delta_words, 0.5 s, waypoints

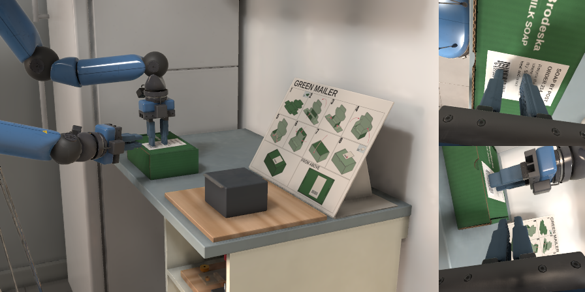R -224 387 1449, 63 11 77, 12 -99 5, 10. L -179 424 1586, 1 100 1, 90 -1 43, 28. Base. Camera 1350, 0 27 96, 100 0 0

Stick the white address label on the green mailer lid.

R right 6 up 9 near 6 tipaway 0 open 40 L left 10 up 39 away 8 tipaway 4 ccw 1 tipright 8 open 40 B500500500
